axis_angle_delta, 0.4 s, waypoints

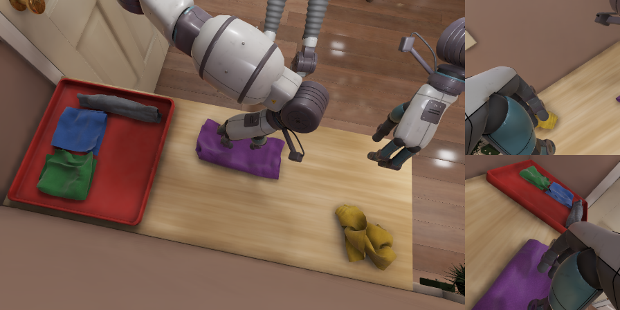R 728 -164 67, -1 0 -100, -1 -100 0, 46, tips 22 24 153, 30 91 155, 6 91 154. L 729 159 193, 8 -8 -99, -99 14 -9, 32, tips 21 -32 153, 30 -84 154, 6 -84 155. Base. Camera 980 -177 765, -29 -1 -96, -14 99 3

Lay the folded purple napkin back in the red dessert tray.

right position: 0.1 0.2 -4.7; rotation: 0.00 0.06 -1.00 3.9; gripper: 4.6; thumb: 0.0 0.0 0.0; index: 0.0 0.0 0.0; middle: 0.0 0.0 0.0
left position: 0.0 0.0 0.0; gripper: 3.2; thumb: 0.0 -0.1 0.0; index: 0.0 0.0 0.0; middle: 0.0 0.0 0.0
